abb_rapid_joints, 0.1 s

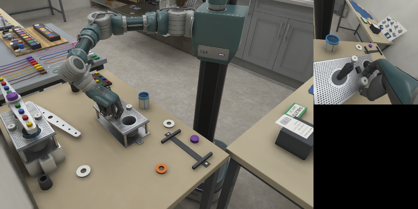R joints 92 62 -99 83 129 -80 -88, 503 -270 890, -1 1 -100, -22 97 1, 31, tips 15 24 124, 24 69 125, 6 69 125, -10 40 66, -22 39 60. Torso joints 623. Base. Camera 1062 175 1458, -73 -33 -60, -40 91 -1
MoveAbsJ [92.0,62.3,-99.3,82.8,129.5,-80.1,-88.3], vmax, fine, tool0;
g_MoveTo 30.5;
Set_thumb [15.2,23.8,124.0];
Set_index [24.1,69.4,125.5];
Set_middle [6.0,69.1,124.9];
Set_ring [-10.1,40.3,65.9];
Set_little [-21.7,38.8,59.9];
Set_torso [623.2];
Set_base [0.0,0.0,0.0];

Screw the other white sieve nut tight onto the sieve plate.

MoveAbsJ [91.9,62.2,-99.3,82.5,129.5,-80.2,-88.5], vmax, fine, tool0;
g_MoveTo 30.3;
Set_thumb [15.2,23.9,124.0];
Set_index [24.0,69.5,125.5];
Set_middle [6.0,68.6,124.9];
Set_ring [-10.2,40.4,65.9];
Set_little [-21.4,38.7,59.9];
